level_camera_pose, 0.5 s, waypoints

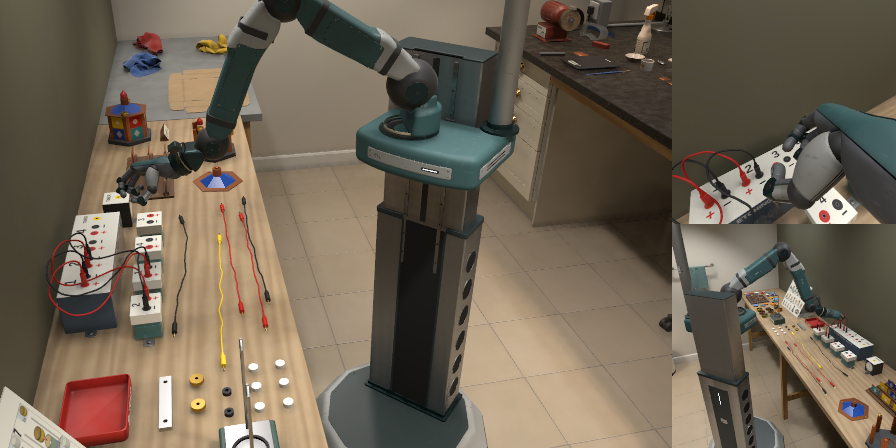R -465 719 1320, -48 65 -59, -79 -3 61, 11, tips 18 29 107, 18 65 108, 7 44 74. Base. Camera 947, 1 50 86, 100 -1 0
R384680580452565441421497561011t500500500i500500500m500500500 B500500500

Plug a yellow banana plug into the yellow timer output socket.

R399675591462583459413482546011
